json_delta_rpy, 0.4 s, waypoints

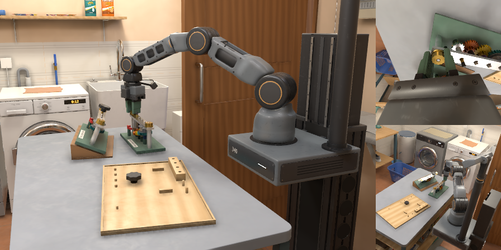R 424 -477 114, 1 0 -100, -42 91 -1, 26. Base. Camera 804 1060 439, -36 -90 -24, -93 38 0

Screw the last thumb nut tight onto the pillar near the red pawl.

{"arm": {"position": {"x": -0.4, "y": 0.6, "z": 1.0}, "rotation": {"roll": 0.8, "pitch": 0.0, "yaw": -50.6}, "grip": 0.00}}
